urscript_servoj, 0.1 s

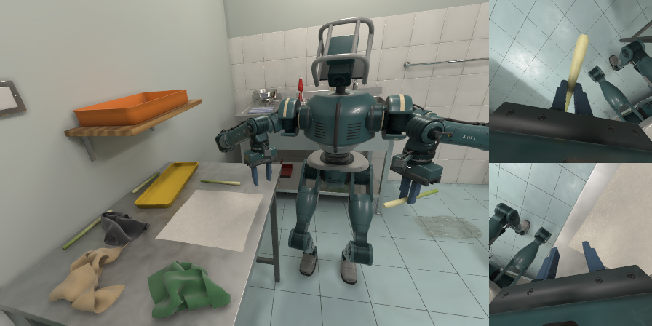R joints 70 50 -52 114 87 -115 9, 410 -233 909, 1 1 -100, 77 -64 0, 45. L joints 85 53 -72 114 94 -105 12, 408 219 906, 0 0 -100, -76 -65 0, 15. Torso joints 272. Base. Camera 1100 41 1330, -81 -40 -42, -40 91 -10
servoj([1.2303, 0.8781, -0.9088, 1.9941, 1.5218, -2.0042, 0.1548]) # right
rq_move(150) # right
servoj([1.4910, 0.9222, -1.2492, 1.9953, 1.6332, -1.8249, 0.2064]) # left
rq_move(221) # left
set_torso([0.272])
set_base([0.000, 0.000, 0.0000])

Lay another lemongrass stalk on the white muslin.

rq_move(231) # left
set_base([0.007, 0.001, -0.0109])
